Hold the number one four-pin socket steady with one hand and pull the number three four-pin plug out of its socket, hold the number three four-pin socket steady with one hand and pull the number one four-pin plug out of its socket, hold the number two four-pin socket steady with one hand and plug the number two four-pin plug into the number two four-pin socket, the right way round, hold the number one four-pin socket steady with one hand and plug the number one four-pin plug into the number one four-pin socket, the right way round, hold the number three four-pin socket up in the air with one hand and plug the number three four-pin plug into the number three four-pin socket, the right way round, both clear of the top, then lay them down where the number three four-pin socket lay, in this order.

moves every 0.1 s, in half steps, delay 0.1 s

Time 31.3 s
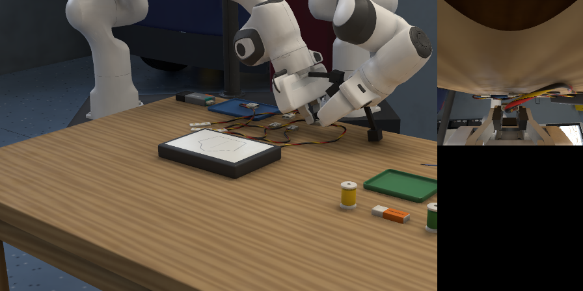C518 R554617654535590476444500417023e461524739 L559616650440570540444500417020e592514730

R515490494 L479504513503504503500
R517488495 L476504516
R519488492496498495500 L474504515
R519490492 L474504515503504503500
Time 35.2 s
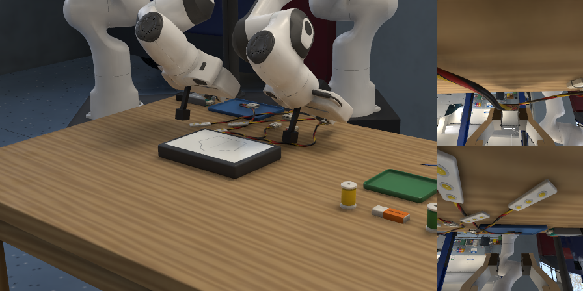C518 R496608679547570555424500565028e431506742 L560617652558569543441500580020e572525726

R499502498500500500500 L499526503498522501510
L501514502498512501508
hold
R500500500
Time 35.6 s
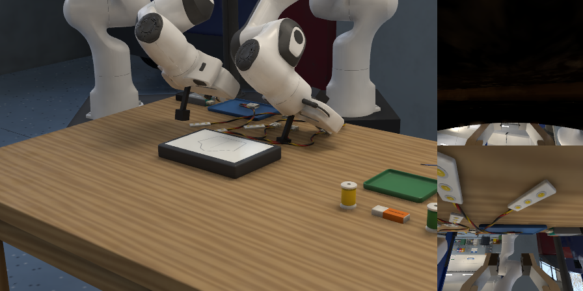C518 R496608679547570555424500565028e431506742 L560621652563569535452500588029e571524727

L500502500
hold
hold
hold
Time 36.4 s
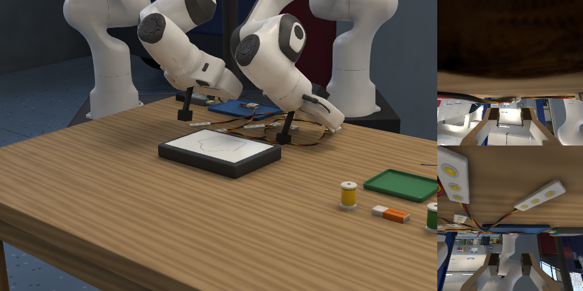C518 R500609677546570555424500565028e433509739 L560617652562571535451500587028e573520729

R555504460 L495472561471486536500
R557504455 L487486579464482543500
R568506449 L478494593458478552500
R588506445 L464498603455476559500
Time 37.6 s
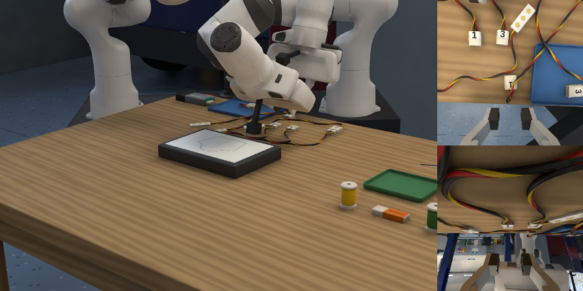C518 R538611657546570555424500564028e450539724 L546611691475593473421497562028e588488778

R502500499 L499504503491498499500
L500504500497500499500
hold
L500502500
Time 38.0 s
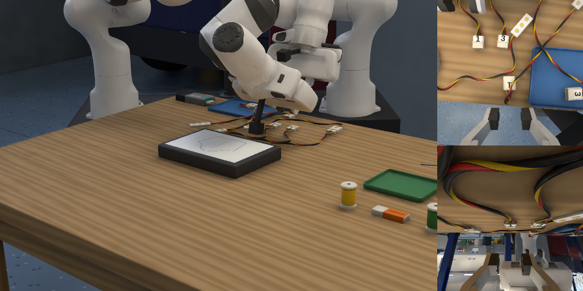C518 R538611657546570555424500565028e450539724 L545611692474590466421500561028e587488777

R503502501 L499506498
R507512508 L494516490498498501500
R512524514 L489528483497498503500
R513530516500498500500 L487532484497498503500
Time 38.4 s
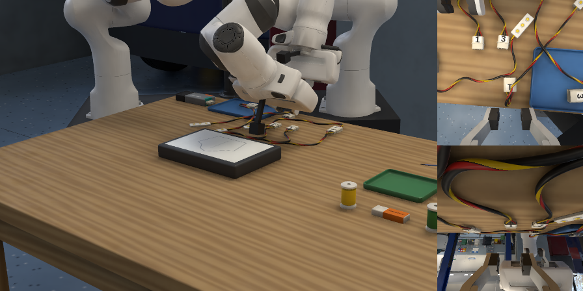C518 R539613658547570555424500565028e451540724 L544613690474590465420500561028e583490772

R512528514 L490532487496498502500
R506524508 L495530493
R502522504 L497526497
R500520500 L496520495
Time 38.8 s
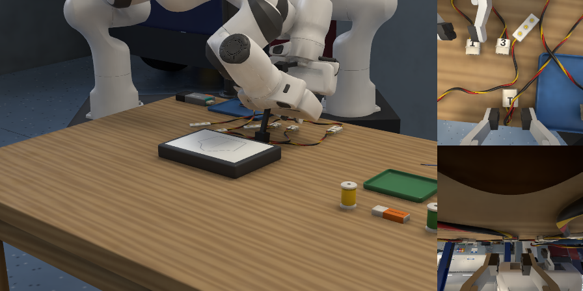C518 R541618660546570555423500564028e452541724 L543619688473589463420501560028e578493763

R500516500 L493512494
R500508500 L498506494
R500502500
L500500500
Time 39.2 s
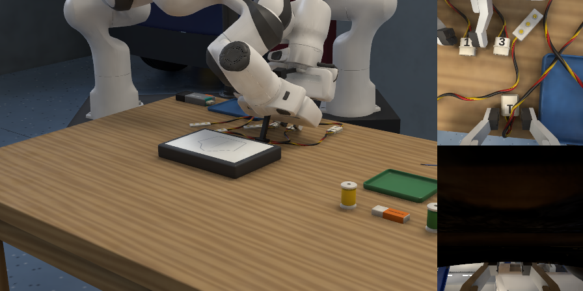C518 R541621660546570555423500564028e452542724 L542622686473589463420500560028e577494761

R500500500500500500472 L501500502500500500472
hold
L500500500
hold
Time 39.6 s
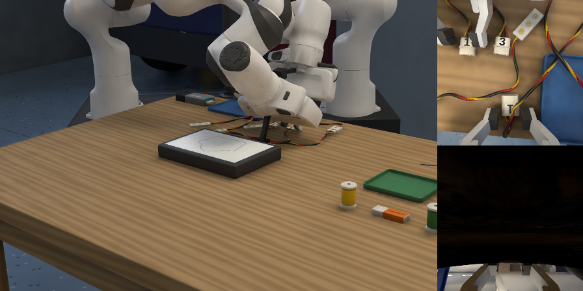C518 R541621660546570555423500564020e452543724 L542622687473589463420500560023e577494761

hold
hold
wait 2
R505490502500504500500 L505484496
R511482506500512500500 L513468490500506500500
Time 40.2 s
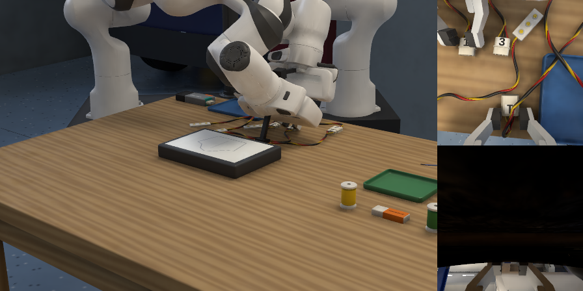C518 R542621660547569555424500565020e452542724 L542621686473589464420500560022e578494762

R521482515500522500500 L530462479498516501500
R525492518500528500500 L548468465498524501500
R519496516500524500500 L562492455501528502500
R513496512498516501500 L562516457501528502500
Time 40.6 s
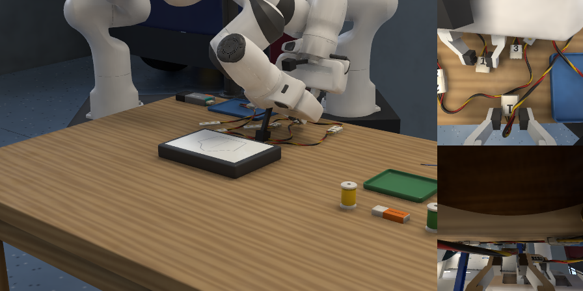C518 R546618664556569545437500578020e451533728 L552615680467589469431500573022e585491766

R506498504500508500500 L548520465498522501500
R503500503500504500500 L530514479500514500500
R500498500 L515506489500506500500
L507504495
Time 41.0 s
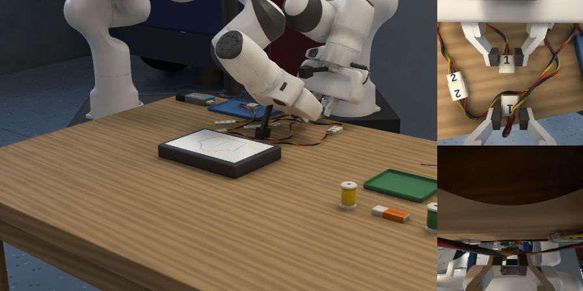C518 R547618665558570542441500580020e451530729 L559619674463589473441500580022e587492762

hold
L500500500
hold
hold
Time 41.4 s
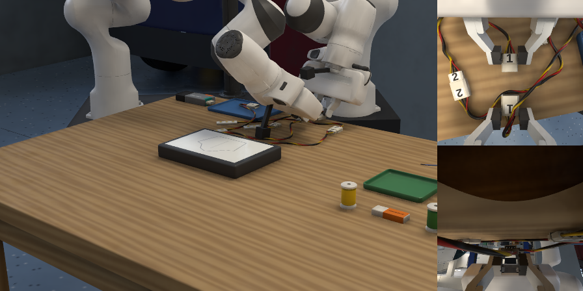C518 R547618665558570542440500580020e451530729 L559619674463589473440500580022e587492761

L490498491500498500500
L478494483500496500500
L473496481
L476498484
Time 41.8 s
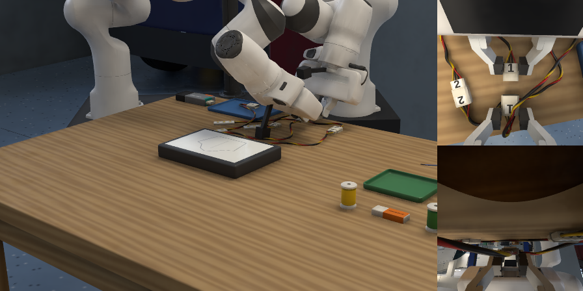C518 R547618665558570543440500580020e451530729 L556618671464589472439500579022e586493760

L481500486
R501500502 L487500490
R505500507502498499500 L491498495498500501500
R509500511 L492496497
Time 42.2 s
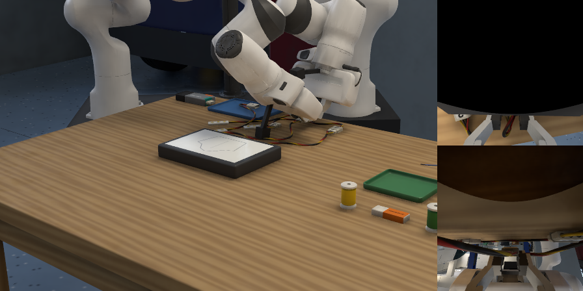C518 R547618665558570543440500580020e451531729 L553618669464589472439500579022e585494758

R512500513
R511498511502498499500
L495498498498502501500
R508500510
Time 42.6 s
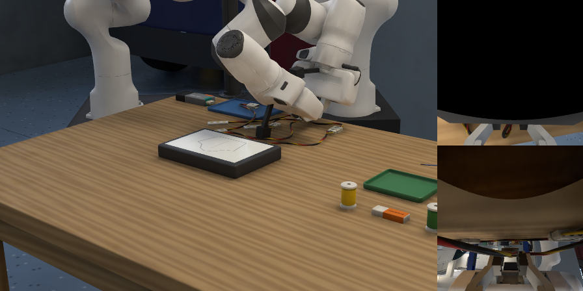C518 R547617665557570543440500580020e452531729 L553618669464589472439500579022e585494759

hold
L494500496
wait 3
R512500513 L492498497498502501500
R515500515 L490498496498504501500
R518498518502496499500 L486496493
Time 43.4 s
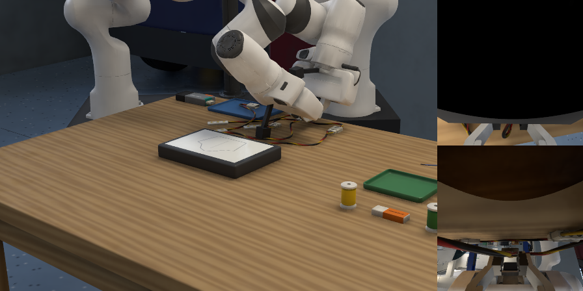C518 R547618665557570543440500580020e452530729 L553618669464589472440501580022e585494759

R520498522 L484496492499504503500
R523500525503496497500 L481496490
R527500528505496496500 L481496490
L481498490
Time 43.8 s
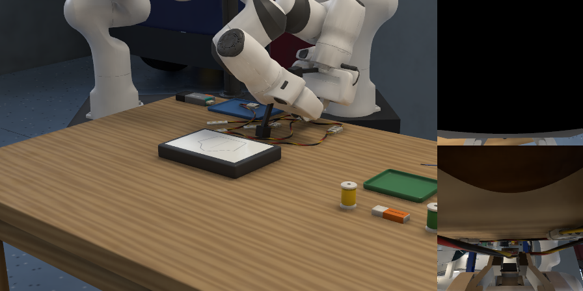C518 R548617665557570543440500580020e452530729 L552617668463589473441500581022e585494758

R522500523
R514500514501498497500 L488500492498500501500
R505502502501500497500 L493504494
R498502496500502500500 L498506494498498501500
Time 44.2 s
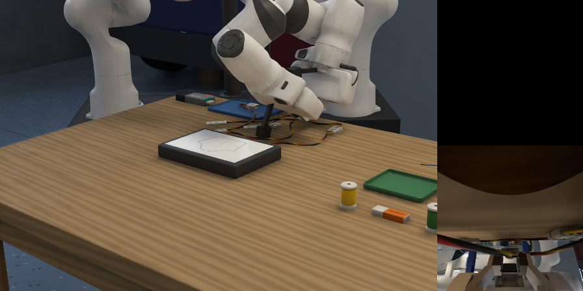C518 R547617665557570543440500580020e452531729 L551617668464589473441501581022e585494758

R495502493 L501506497500498500500
R496498495500502500500 L504502500
hold
R496498495
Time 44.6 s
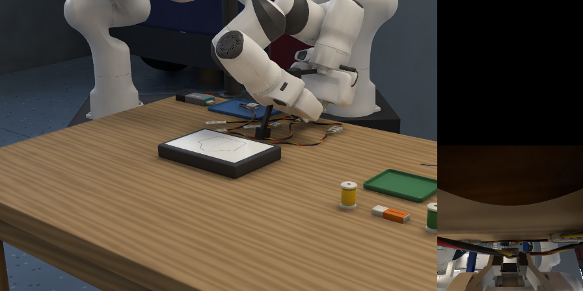C518 R547618665557570543440500580020e452531729 L551618667463589472441501581022e585495757

hold
R496500495
R497506499500502500500 L503508501500500500500
R500512500 L501512502500504500500
R503514503500504500500 L503514503
R504514505500502500510 L504514505500502500510e506504489
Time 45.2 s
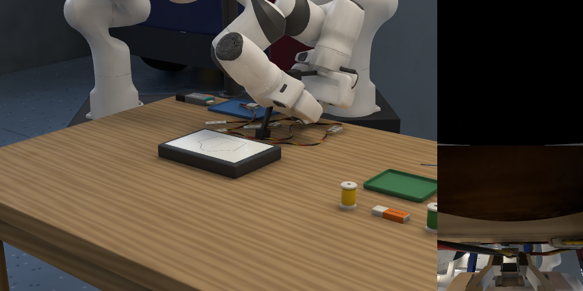C518 R547620665558570542441500581020e452531729 L551620668463589473442501581022e584495756

R504508505500502500509 L504508505500500500506
R503504501
hold
hold
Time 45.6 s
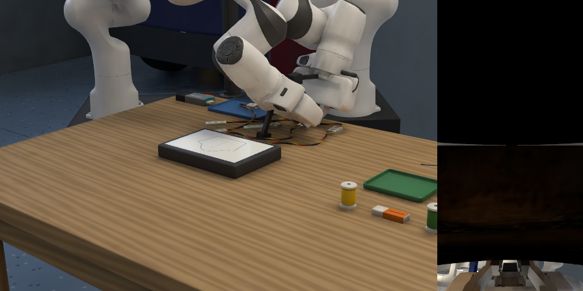C518 R548621665559570541442500582029e452532729 L552621668463589473442501582032e585495755

hold
hold
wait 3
R487482490 L512482508
R470462484497498499500 L527464517502500499500
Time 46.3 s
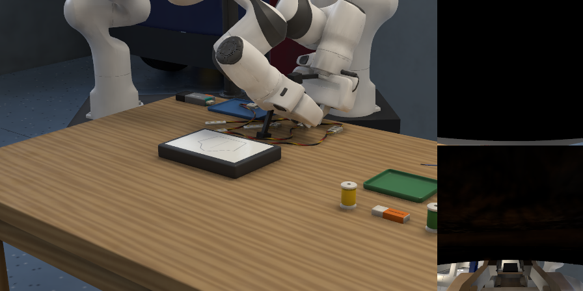C518 R548621665558570542442500581029e452531729 L552621669463589473442501582028e586495757

R442454491481488495500 L537456522508500493500
R424460510465476493500 L538464519515500485500
R416474539456468492500 L533476506520498479500
R419484561451462492500 L525488488522496476500
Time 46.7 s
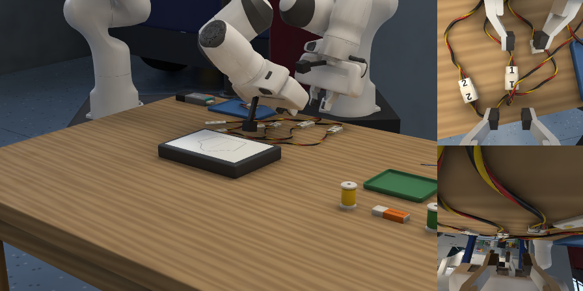C518 R534612665557574535433518572029e443516736 L560612672470593480442499581028e590490766

R429494590448458493500 L511496463526496474500
R441496615443454497500 L494498444528496469500
R465500625442450500500 L473500435529496466500
R483502617443448504500 L456500434529496466500
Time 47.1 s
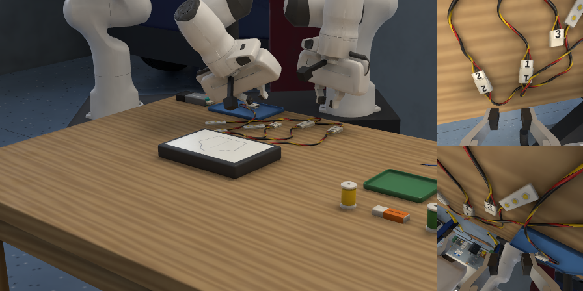C518 R520610686553583519417545533029e437498755 L561611663492600500438495578028e587495755

R499504598445448507500 L438502448529496464500
R510502578445448509500 L423502471529496464500
R509502553446446511500 L414500496532496461500
R501500534447446513500 L412502519536494455500
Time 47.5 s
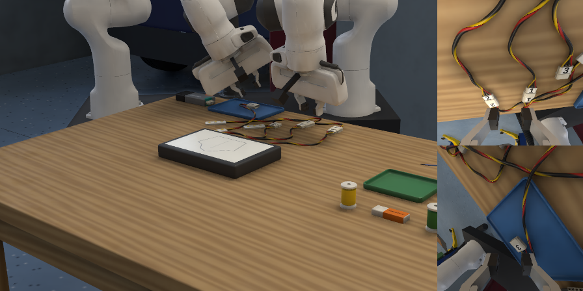C518 R519611706545589502413544478029e437493769 L546611654518596523434495575028e575508739

R490500523445442518500 L419500535536494455500
R480500519442438522500 L434500544533496459500
R479500517452446520500 L455500538526498468500
R484500513467462515500 L470500527519500477500
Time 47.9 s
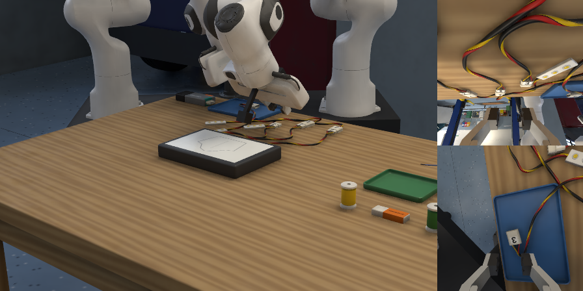C518 R516611711536591481432513428029e437491774 L531611661544577545429499570028e561525731

R490500508480480510500 L486500514512500487500
R496502506491490504500 L493502509507500495500
R501502502
L498500501
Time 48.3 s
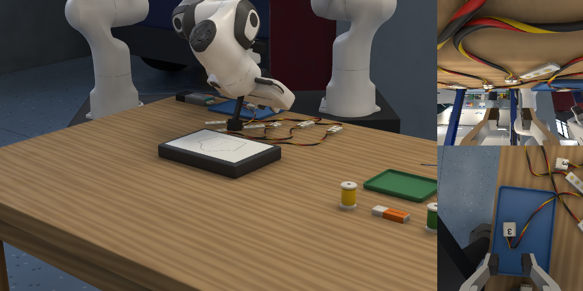C518 R514611712534591474443498418029e436491776 L528611664551570550429501570028e558530730

hold
hold
R513516490499500498500 L513516510
R525532481498500494500 L522532517
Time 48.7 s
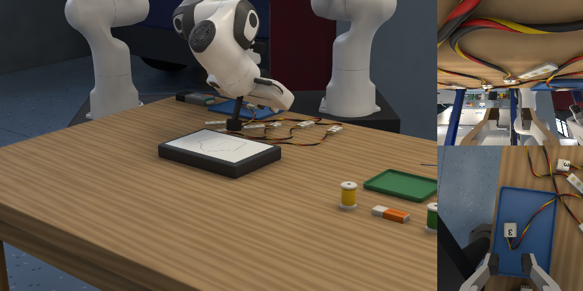C518 R515611712534590474443499418029e438491774 L528611664550570551429500570028e558529730

R523538482 L521536513
R515532489500500496500 L510528509500500500500
R508528494 L502524506
R501524497499500498500 L502524499
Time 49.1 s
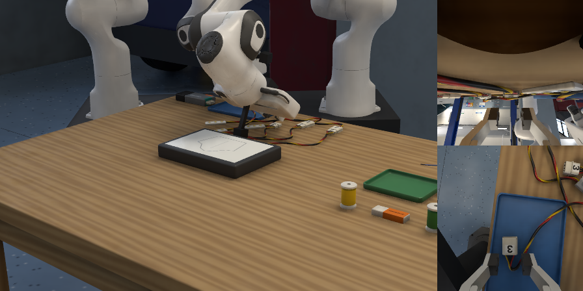C518 R519618709537589474443500418029e444496765 L531618667551570551429500570028e559529730

R501514502 L500514500
hold
hold
R500502500500500500471 L500500500500500500472
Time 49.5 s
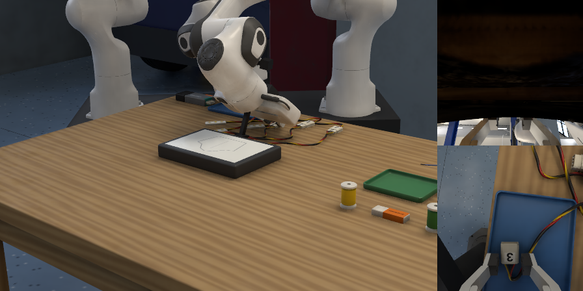C518 R519621709537589474443500418029e445497764 L532621667551569551429500570028e559529729

hold
hold
hold
hold
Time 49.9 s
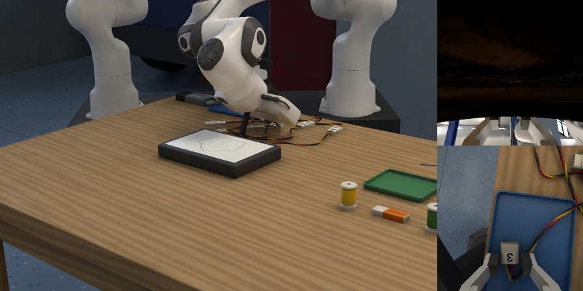C518 R519621709537589474443500418023e445497764 L532621667551569551429500570020e559529729

hold
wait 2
R499496498 L500478500
R499490498 L501456502500494500500
R501484497 L500458506500476500500
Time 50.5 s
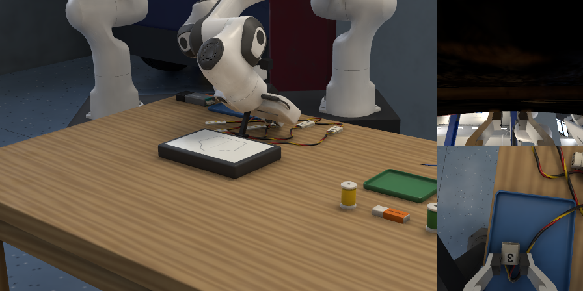C518 R519620708537589474443500418023e444496765 L532618667550569551429500570020e560527730

R503480497 L502478510500456500500
R501476493 L503486512502448499500
R500470494 L501486513501446502500
R501466491 L501488513501446502500
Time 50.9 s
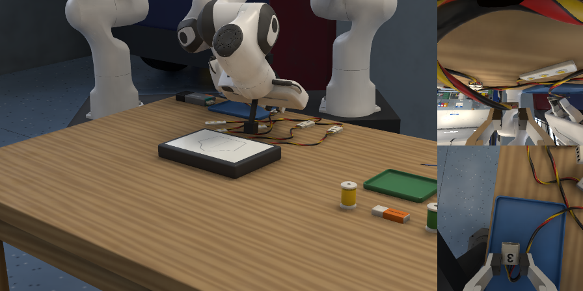C518 R519616707537589474443500418023e441494768 L531612669532570564410501544020e565524730

R501466487 L503486512501444502500
R501468480 L502486514501444502500
R500472474500498500500 L502486514501444502500
R502480467 L503486512500446500500
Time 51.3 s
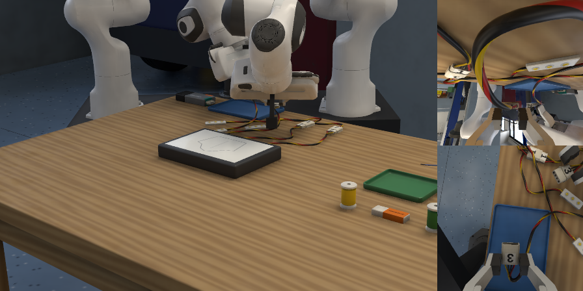C518 R519608704537589474443500418023e437492770 L532609673502570572400500503020e572517732

R502484462 L503486512500446500500
R501488465 L502486514498446501500
R499492466 L503488514498446501500
R500494468 L503486512500446500500
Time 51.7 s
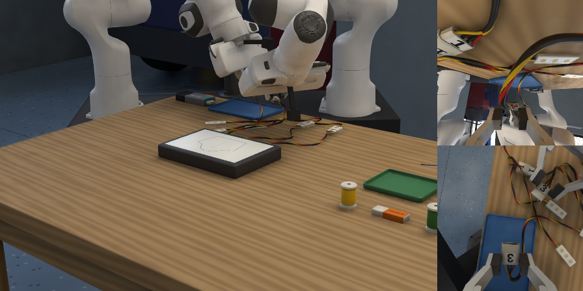C518 R520605696537589474444500417023e436493767 L532606676473570567407500463020e578507739

R501496470 L502486514500446500500
R501496476 L502486514498446501500
R499498483500498500500 L502488514498450501500
R501498487 L502490510500462500500
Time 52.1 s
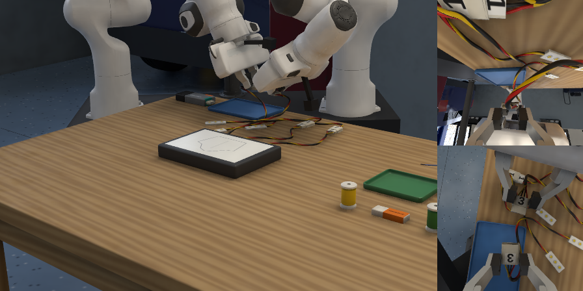C518 R520604690537589474444500417023e436494764 L532603679448570550430500428020e583498750

R501498491 L501494508500474500500
L502498504500486500500
L501498502
L500498500500498500500
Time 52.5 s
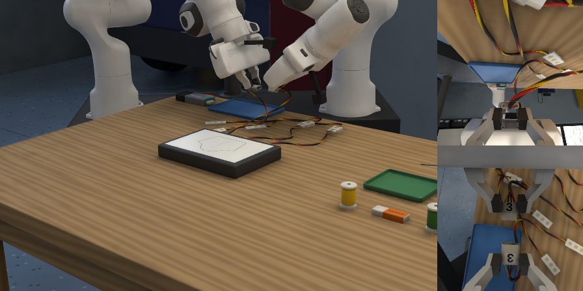C518 R520604689538589475444500417023e436494764 L532602680440569540444500417020e585496754

L500500500
hold
hold
R512498493504498505500
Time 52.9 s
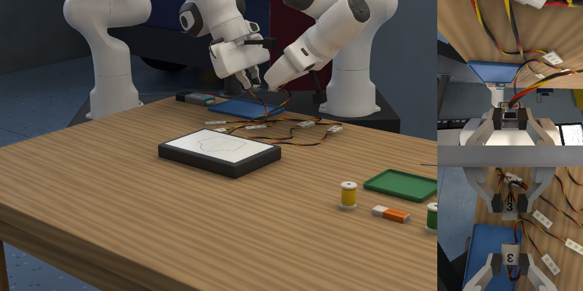C518 R520604688538589475444500417023e436494764 L532602680440569540444500417020e585496754

R524496486507496512500
R527496482506496510500
R524498486
R519500488
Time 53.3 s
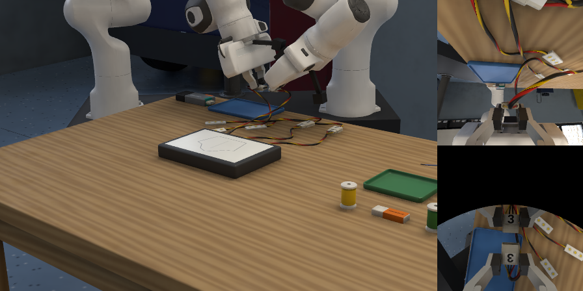C518 R524603685533592479446500416023e439496761 L532602680440569540444500417020e585496754

R514500492 L500500500
R508496494 L497500503500502500500
R507496495497500497500 L492500507
R505496496
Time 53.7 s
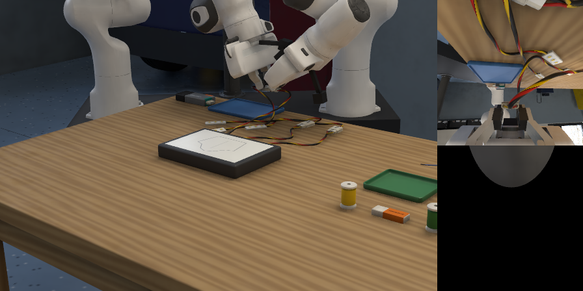C518 R527603684533592479446500416023e439497759 L532602680440570540444500417020e585496754

L492500507
L492502507503502501500
L492502507
hold
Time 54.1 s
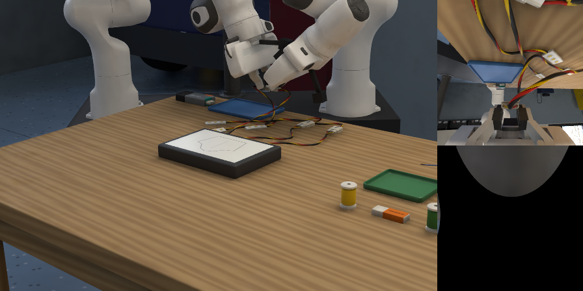C518 R527603684533592479446500416023e439497760 L532602680441569540444500417020e585496754

R505496496
R507496495499502498500 L490502508
R508494494499504498500 L489502509
R510492494497504497500 L486502512503502501500
R514490492 L485502515
